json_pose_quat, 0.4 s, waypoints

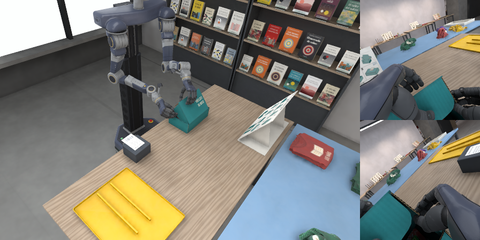R 531 -128 112, 82 48 -30, 50 -86 0, 0, tips 14 38 124, 19 53 125, 4 52 124, -12 45 119, -28 50 109. L 542 -60 179, 18 -43 -88, -94 19 -29, 54, tips 18 -4 124, 21 -72 125, 4 -73 125, -12 -73 121, -28 -74 109. Base. Camera 1303 -1011 1088, -48 58 -66, 73 68 7
{"right": {"position": [0.531, -0.128, 0.112], "rotation": [0.153, -0.778, -0.212, -0.572], "gripper": 0.000, "thumb": [0.014, 0.038, 0.124], "index": [0.019, 0.053, 0.125], "middle": [0.004, 0.052, 0.124], "ring": [-0.012, 0.045, 0.119], "little": [-0.028, 0.050, 0.109]}, "left": {"position": [0.542, -0.060, 0.179], "rotation": [0.063, 0.592, -0.769, 0.234], "gripper": 0.054, "thumb": [0.018, -0.004, 0.124], "index": [0.021, -0.072, 0.125], "middle": [0.004, -0.073, 0.125], "ring": [-0.012, -0.073, 0.121], "little": [-0.028, -0.074, 0.109]}, "base": [0.000, 0.000, 0.000]}

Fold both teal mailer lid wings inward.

{"right": {"position": [0.531, -0.128, 0.106], "rotation": [0.156, -0.780, -0.212, -0.568], "thumb": [0.018, 0.062, 0.114], "index": [0.020, 0.040, 0.119], "middle": [0.004, 0.048, 0.122], "ring": [-0.012, 0.044, 0.119]}, "left": {"position": [0.544, -0.060, 0.172], "rotation": [0.058, 0.588, -0.770, 0.241], "gripper": 0.046, "thumb": [0.015, -0.005, 0.124], "index": [0.021, -0.066, 0.125], "middle": [0.004, -0.065, 0.125], "ring": [-0.012, -0.067, 0.121], "little": [-0.028, -0.066, 0.109]}}
